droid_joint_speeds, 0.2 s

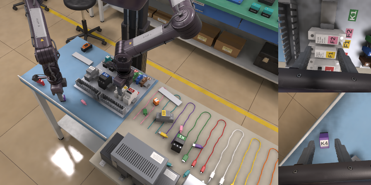R joints 77 19 -114 63 -60 1 12, 542 -145 849, 0 -1 -100, -82 -57 0, 43. L joints 87 33 -125 105 -54 -12 -124, 392 148 874, 0 0 -100, -97 22 0, 57. Torso joints 849. Base. Camera 1050 465 1813, -57 -20 -80, -38 92 4

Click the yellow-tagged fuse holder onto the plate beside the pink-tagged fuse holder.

[-0.16, -0.12, -0.05, -0.26, 0.13, 0.02, -0.09, 0.61, 0.00, -0.01, 0.00, -0.03, -0.01, 0.03, -0.01, 0.48, 0.000, 0.000, 0.000, 0.00]
